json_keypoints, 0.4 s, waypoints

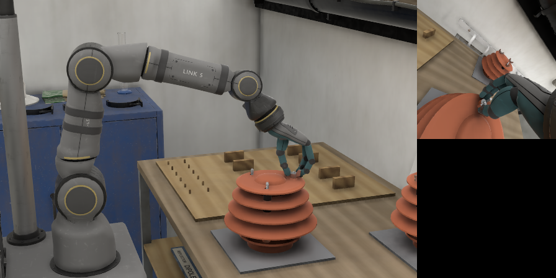R 505 -76 167, 0 1 -100, 94 -34 -1, 13, tips 8 28 104, 20 51 105, 6 55 105. Base. Camera -31 -1295 628, 26 92 -28, 96 -28 -1
{"arm": {"points": [505.2, -76.9, 286.6, 489.0, -70.0, 166.7, 520.3, -81.3, 166.5], "thumb": [8.1, 27.5, 103.9], "index": [20.0, 51.4, 104.8], "middle": [6.4, 55.3, 105.5]}, "base": [0.0, 0.0, 0.000]}

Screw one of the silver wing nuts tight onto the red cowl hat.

{"arm": {"points": [506.6, -77.4, 286.5, 499.1, -70.8, 166.5, 514.8, -83.2, 166.5], "thumb": [12.6, 28.5, 104.0], "index": [20.1, 51.6, 104.9], "middle": [5.4, 51.8, 104.5]}, "base": [-0.1, 0.1, 0.000]}
